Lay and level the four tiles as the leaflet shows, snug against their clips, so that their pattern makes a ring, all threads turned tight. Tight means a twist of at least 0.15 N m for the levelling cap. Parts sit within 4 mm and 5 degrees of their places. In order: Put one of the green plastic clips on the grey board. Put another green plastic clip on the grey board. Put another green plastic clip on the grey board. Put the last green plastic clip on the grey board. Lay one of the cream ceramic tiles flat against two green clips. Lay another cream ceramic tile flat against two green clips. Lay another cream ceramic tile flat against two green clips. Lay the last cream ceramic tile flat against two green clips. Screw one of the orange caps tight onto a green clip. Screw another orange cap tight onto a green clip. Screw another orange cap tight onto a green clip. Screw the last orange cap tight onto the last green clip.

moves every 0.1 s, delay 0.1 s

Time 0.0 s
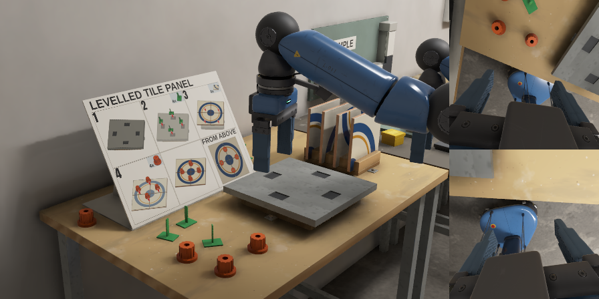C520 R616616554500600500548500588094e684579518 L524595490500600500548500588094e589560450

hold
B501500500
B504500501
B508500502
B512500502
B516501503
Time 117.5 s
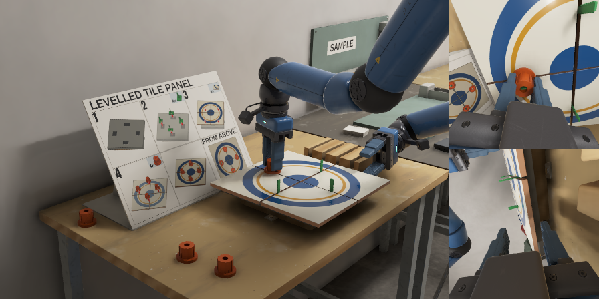C520 R587629568434518427513598513053e658573554 L531628566500600500523500403027e571561498

L500500500500558500500
L500500500500559500500
L500500500500555500517
L500500500500535500500
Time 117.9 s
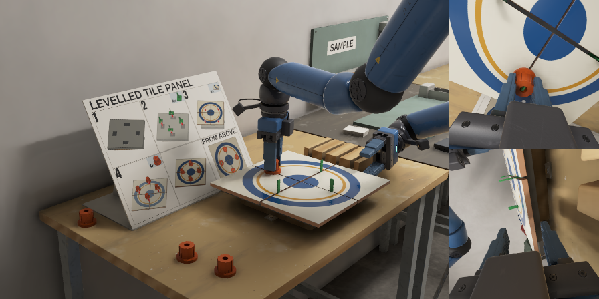C520 R587629568434518427513598513053e658573554 L531629566500600500439500420027e571561498

L500500500501509500500
L500500500501480500500
L500500500500458500500
L500500500500448500500
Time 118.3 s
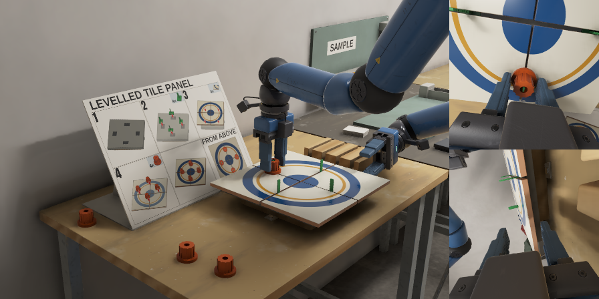C520 R587629568434518427513598513053e658573554 L531629566500600500441500419044e571561498

L500500500500446500500
L500500500500447500500
L500499500500447500500
L500499500500447500500
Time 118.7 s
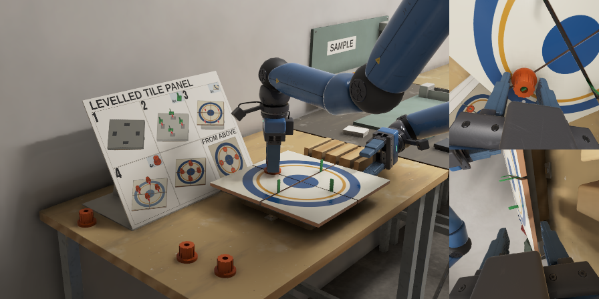C520 R587629568434518427513598513053e658573554 L530629566500600500519500402044e571561498

L500500499500447500500
L500500499500447500500
L500500500500446500500
L500500500500446500500
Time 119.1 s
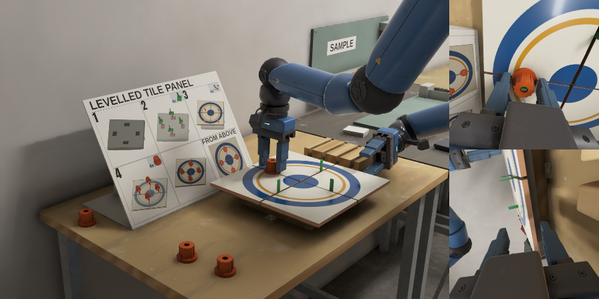C520 R587629568434518427513598513053e658573554 L530629566500600500585500447044e571562497

L500499500500447500500
L500499500500447500500
L500500500500447499500
L501500500500447499500
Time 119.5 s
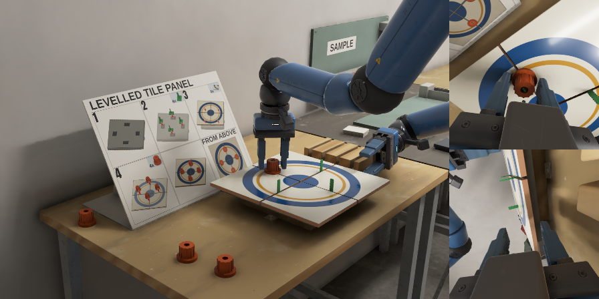C520 R587629568434518427513598513053e658573554 L530629566500600500597500526044e571561498

L500500500500447500500
L500500500500447500500
L500500500500446500500
L500499500500446500500
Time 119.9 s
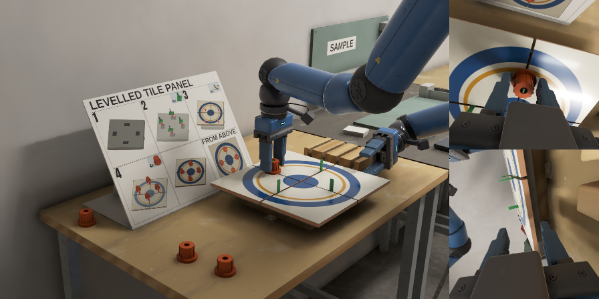C520 R587629568434518427513598513053e658573554 L530629566500600500547500588044e571561498

L500499500500447500491
L500500499500447500500
L500500499500451500500
L501500500500469500500
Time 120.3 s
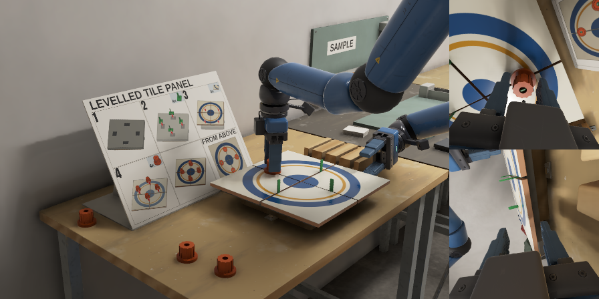C520 R587629568434518427513598513053e658573554 L530629566500600500469500595038e571561498

L501499500500489500491
L500499500
L500500500500501500491
hold
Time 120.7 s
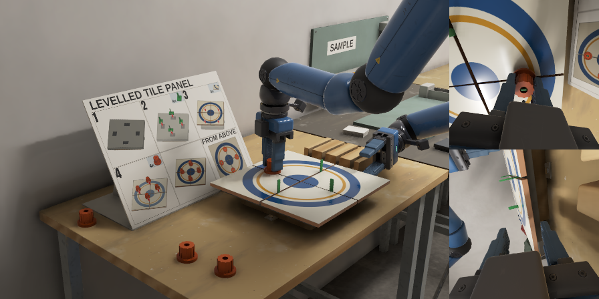C520 R587629568434518427513598513053e658573554 L531629566500600500452500588029e571561498

hold
L500500500500523500500
L500500500500547500500
L500500500500555500500
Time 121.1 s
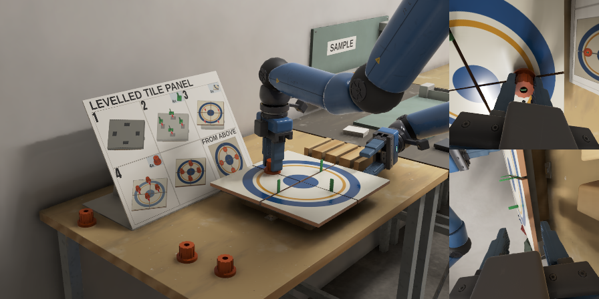C520 R587629568434518427513598513053e658573554 L531629566500600500475500597028e571561498

L500499500500556500500
L500499500500556500500
L500499500500555500500
L500499500500555500500
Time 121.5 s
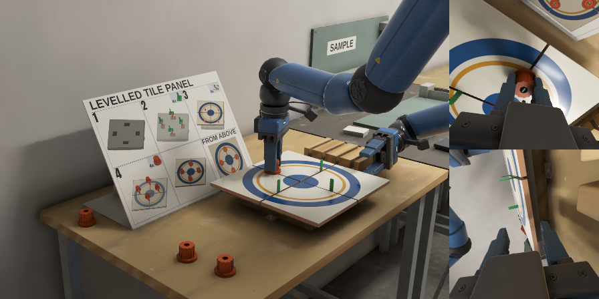C520 R587629568434518427513598513053e658573554 L531629566500600500556500583028e571561498

L500499500500556500500
L500499500500556500500
L500499500500556500500
L500499500500556500500
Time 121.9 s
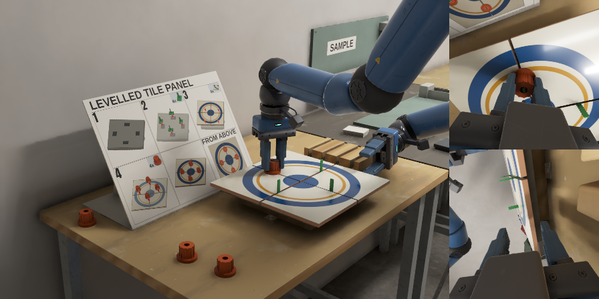C520 R587629568434518427513598513053e658573554 L531629566500600500599500512028e571561498

L500499500500555500500
L500499500500555500500
L500499500500556500500
L499499500500557500500
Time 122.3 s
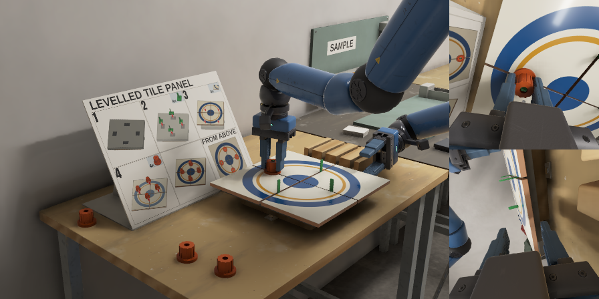C520 R588629568434518427513598513053e658573554 L531629566500600500575500434028e571561498

L499500499500556500500
L499500500500556500500
L499500500500556499500
L500500500500557499500
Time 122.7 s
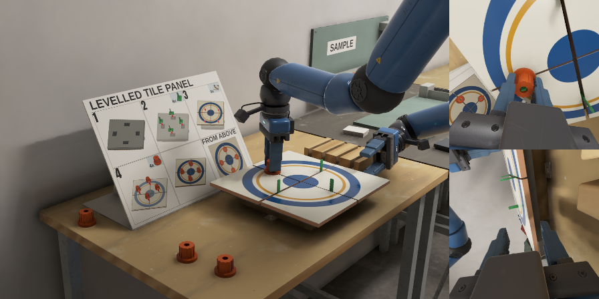C520 R587629568434518427513598513053e658573554 L530629566500600500499500400027e571561498

L500500500500553500500
L501500500500533500500
L501500499500512500500
hold
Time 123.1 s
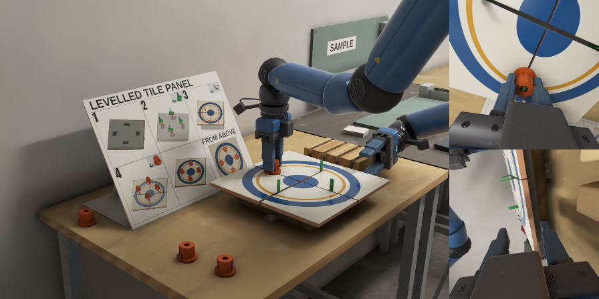C520 R588629568434518427513598513053e658573554 L530629566500600500442500418029e571561498

hold
L500500500500500500524
hold
hold
hold
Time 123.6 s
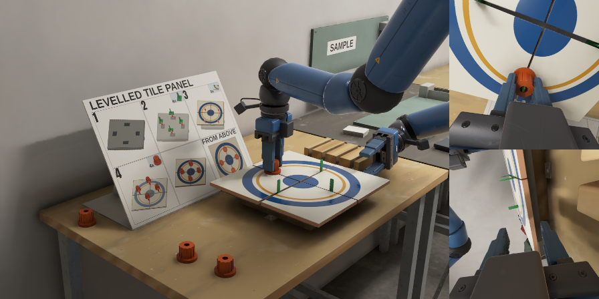C520 R588629568434518427513598513053e658573554 L530629566500600500442500419040e571561498

hold
hold
L500499500
L500494499
L500488499
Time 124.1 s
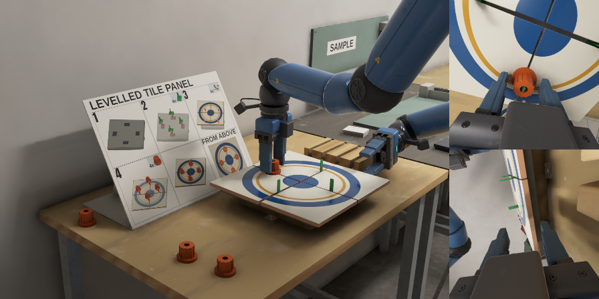C520 R587629568434518427513598513053e658573554 L530629566500600500442500419052e571561498

L499483496500496500500
L495481491500490500500
L486488478500477500500
L478496465500463500500
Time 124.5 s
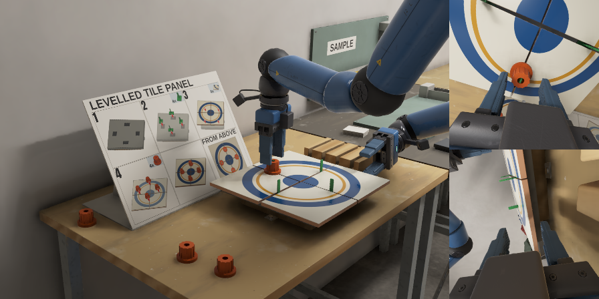C520 R588629568434518427513598513053e658573554 L529621563500600500452500412052e571563494

L474501456500454500500
L472502454500450500500
L471503453500450500500
L471504453499450500500
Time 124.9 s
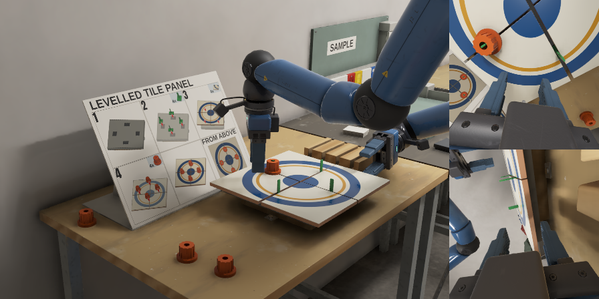C520 R587629568434518427513598513053e658573554 L517622544500600501521501402052e570567483

L472505454499450500500
L471505454500449500500
L471507453500449500500
L471509453499450500500
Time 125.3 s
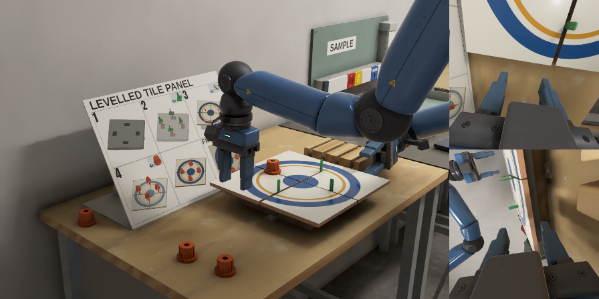C520 R588629568434518427513598513053e658573554 L504624523500600501584500445052e568569475

L472511453499450500500
L472510454500450500500
L471510454500450500500
L473509456499452500500
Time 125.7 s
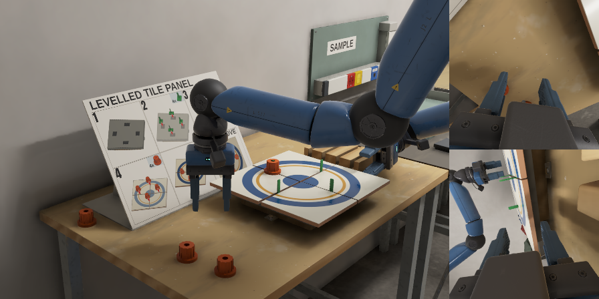C520 R587629568434518427513598513053e658573554 L491629502501600501598499520052e563568470

L479507465499462501500
L486505476499474501500
L493502488500487500500
L498500497
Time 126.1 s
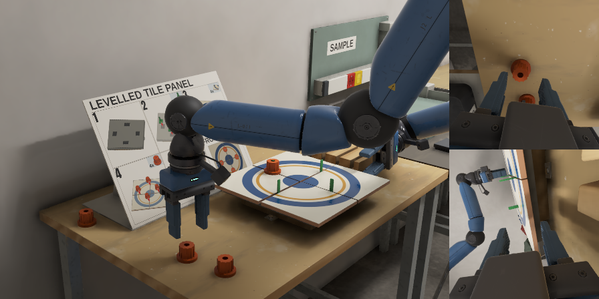C520 R587629568434518427513598513053e658573554 L483632488500600500576500566052e559567467

hold
hold
hold
hold
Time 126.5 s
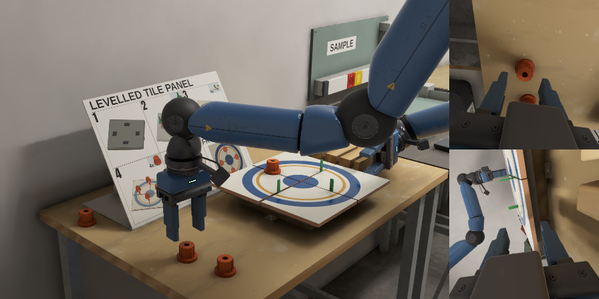C520 R588629568434518427513598513053e658573554 L482632488500600501575499566052e559567467

L500507500499500500497
L500515501499500500493
L501522501
L501526501500500501492
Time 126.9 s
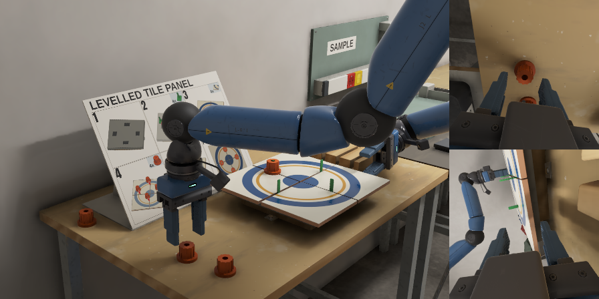C520 R587629568434518427513598513053e658573554 L482637488500600500575500566052e558566467

L500520501
L500509500
L500503500
hold
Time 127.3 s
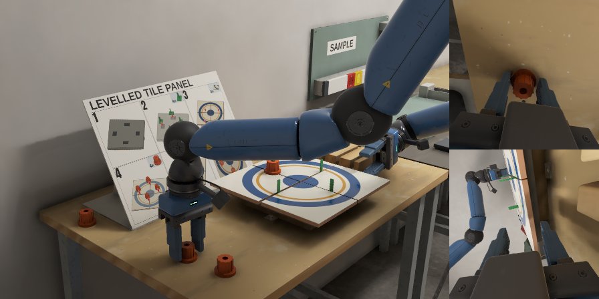C520 R587629568434518427513598513053e658573554 L483644489500600500575500566044e558566468

hold
L500499500500500500460
L500500499500500499460
L500500499500500500460
hold
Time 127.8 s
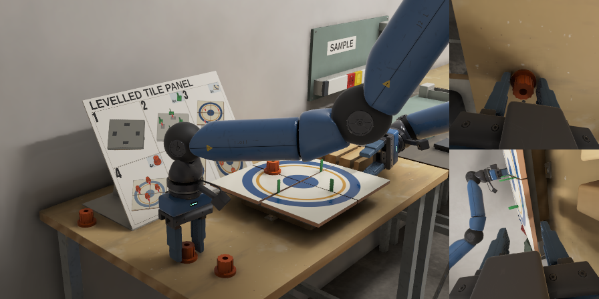C520 R587629568434518427513598513053e658573554 L482644489500600500575500566044e557566468

hold
L500499500500500500467
hold
hold
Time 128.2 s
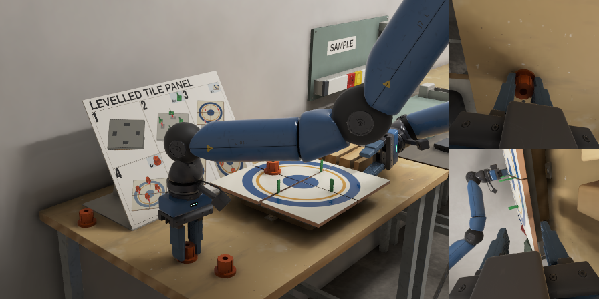C520 R587629568434518427513598513053e658573554 L483644489500600500575500566028e557566468

L501499501500499500500
L503493503500495500500
L507486506500488500500
L517482515500473500500
L527481523501458500500
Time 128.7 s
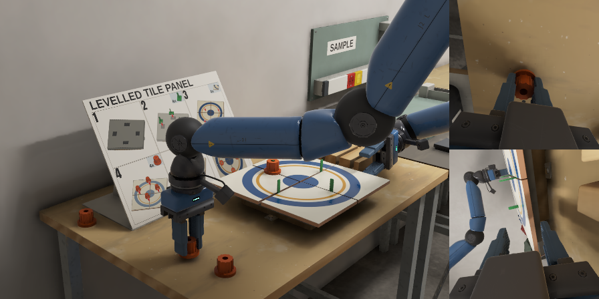C520 R587629568434518427513598513053e658573554 L485640491499600500564501577028e562568468

L531481526501451500500
L531483527500450499500
L531484527500451499500
L530485526501451499500
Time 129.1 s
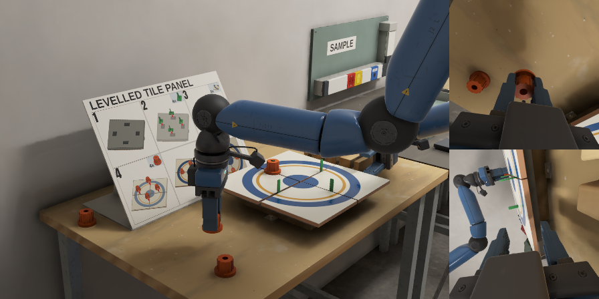C520 R588629568434518427513598513053e658573554 L498632503499600500497500600028e572571469

L530486526501451500500
L530488527500450500500
L531490526500450499500
L530490526501451499500
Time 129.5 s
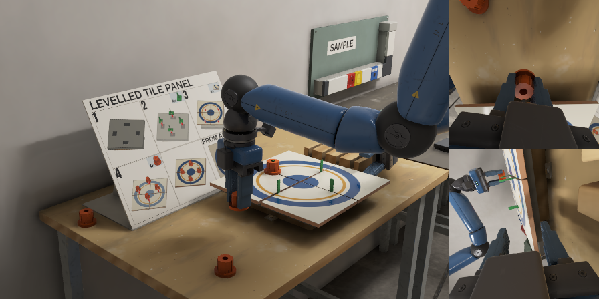C520 R587629568434518427513598513053e658573554 L512626514499600500429500570028e578572469

L530491526501451500500
L530492526500451500500
L529492526500451499500
L526492523500455499500
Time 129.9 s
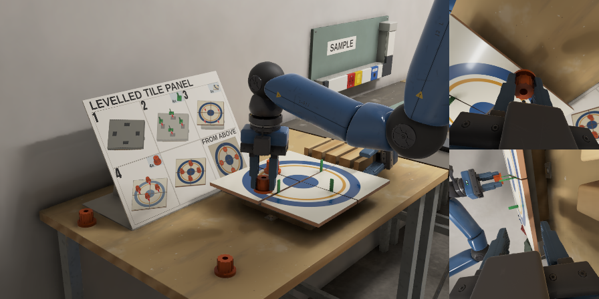C520 R587629568434518427513598513053e658573554 L525622526500600500400500503028e582573471

L521493519500464500500
L514496512501477500500
L506498505501490500500
hold
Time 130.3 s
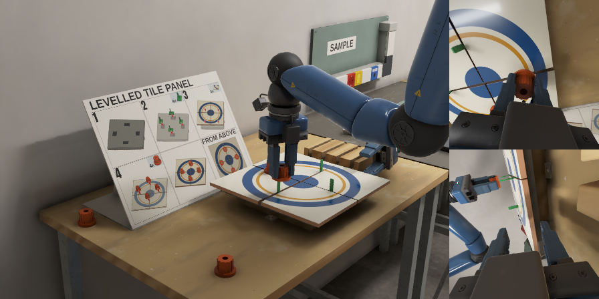C520 R588629568434518427513598513053e658573554 L533620533500600500409500459028e583573472

hold
hold
L498501503
L497502506
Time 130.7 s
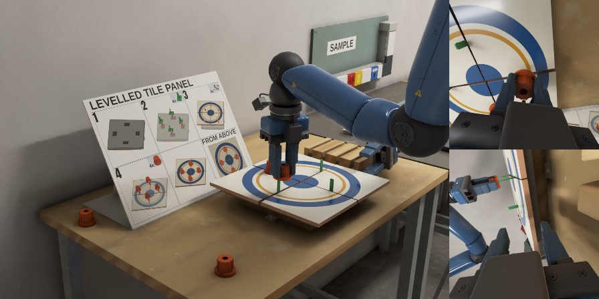C520 R587629568434518427513598513053e658573554 L533620533500600500409500458028e583573472

L496505507
L497508506
L498508503
L499506501500501500500
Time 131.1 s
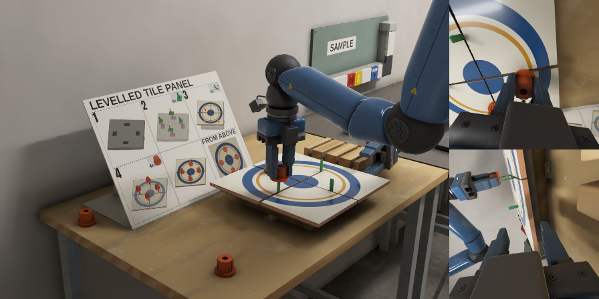C520 R587629568434518427513598513053e658573554 L532622536500600500409500458028e582572474

L500503500
L501500500500500500500
hold
hold
L500503500
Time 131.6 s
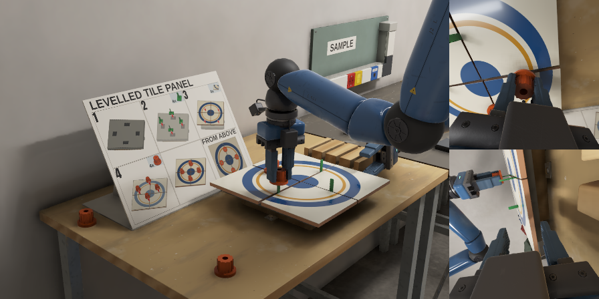C520 R588629568434518427513598513053e658573554 L532624536500600500409500458028e581572474

L500505499
L500506499
L500506500500504500500
L500504500500525500500
